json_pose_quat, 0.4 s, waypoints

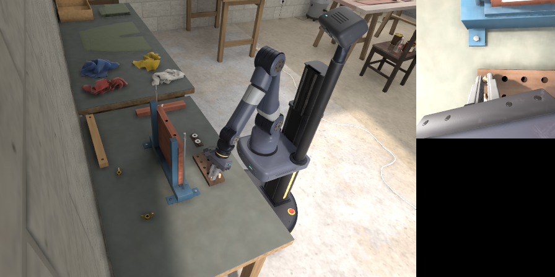R 408 111 802, 33 10 -94, 30 -95 0, 11. Base. Camera 841 846 1789, -35 -66 -67, -91 41 7
{"arm": {"position": [0.408, 0.111, 0.802], "rotation": [0.025, -0.974, -0.148, -0.172], "gripper": 0.011}, "base": [0.000, 0.000, 0.000]}

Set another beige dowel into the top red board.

{"arm": {"position": [0.451, 0.083, 0.939], "rotation": [0.012, -0.980, -0.114, -0.163], "gripper": 0.000}}
